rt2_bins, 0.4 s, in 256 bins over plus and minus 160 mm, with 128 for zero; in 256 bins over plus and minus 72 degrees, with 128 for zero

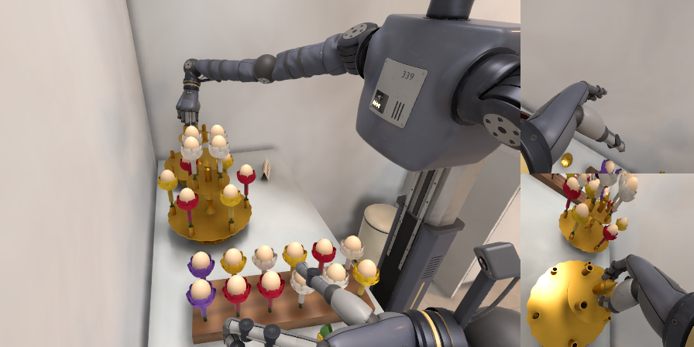R 508 -579 231, 0 0 -100, 35 94 0, 30, tips 14 24 125, 24 69 125, 6 69 125, -10 40 66, -21 39 60. L 479 323 407, 54 -83 -16, -84 -53 -10, 96, tips 15 12 123, 21 -106 124, 4 -106 125, -13 -107 122, -28 -104 102. Base. Camera 554 507 691, -24 -81 -53, -96 26 3

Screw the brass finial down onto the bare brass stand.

0 128 128 128 128 128 128 202 129 133 128 128 125 129 128 125 128 128 128 128 128 128 128 128 128 128 128 128 128 0 128 128 128 128 128 128 128 128 128 128 128 128 128 128 128 128 128 128
